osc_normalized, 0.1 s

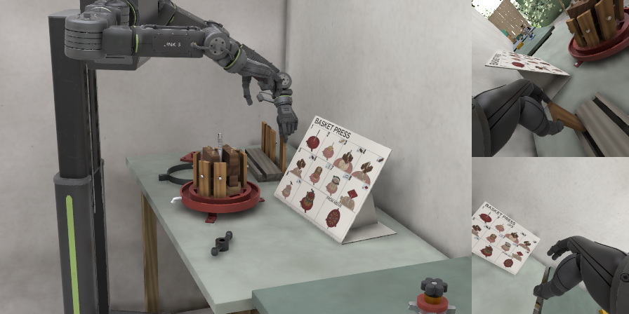R 492 -329 450, 20 19 -96, 89 38 26, 59, tips 12 4 105, 20 75 105, 6 75 106, -9 34 55, -18 33 50. L 525 336 148, 0 1 -100, -33 94 0, 21, tips 13 -16 104, 12 -62 105, 6 -37 58, -8 -34 52, -17 -33 47. Base. Camera 605 -2062 847, -10 95 -31, 99 11 1

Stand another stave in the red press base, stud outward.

[0.000, 0.000, 0.000, 0.000, 0.000, 0.000, -0.46, 0.000, 0.000, 0.000, 0.000, 0.000, 0.000, 0.000, 0.000, 0.000, 0.000, 0.000, 0.000, 0.000, 0.000, 0.000, -0.005, -0.016, 0.087, 0.002, 0.001, -0.007, 0.86, 0.000, 0.000, 0.000, 0.000, 0.000, 0.000, 0.000, 0.000, 0.000, 0.000, 0.000, 0.000, 0.000, 0.000, 0.000, 0.000, 0.000, 0.000]
